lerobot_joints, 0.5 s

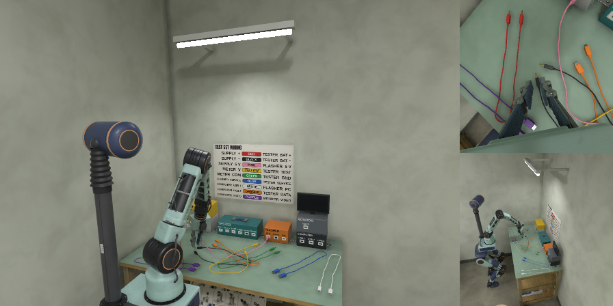R joints 22 28 34 118 2 23 -50, 507 134 809, 21 30 -93, 82 -57 0, 20. Torso joints 234. Base. Camera -755 -580 1510, 92 37 -15, 37 -93 -3
{"j1.pos": 21.7, "j2.pos": 27.8, "j3.pos": 34.0, "j4.pos": 118.0, "j5.pos": 1.9, "j6.pos": 23.4, "j7.pos": -49.7, "grip.pos": 15, "t1.pos": 234.2, "forward.pos": 0.0, "left.pos": 0.0, "turn_left.pos": 0.0}

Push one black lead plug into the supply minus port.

{"j1.pos": 19.4, "j2.pos": 29.9, "j3.pos": 31.7, "j4.pos": 118.2, "j5.pos": 1.0, "j6.pos": 20.9, "j7.pos": -48.2, "grip.pos": 15, "t1.pos": 234.1, "forward.pos": 0.0, "left.pos": 0.0, "turn_left.pos": 0.0}
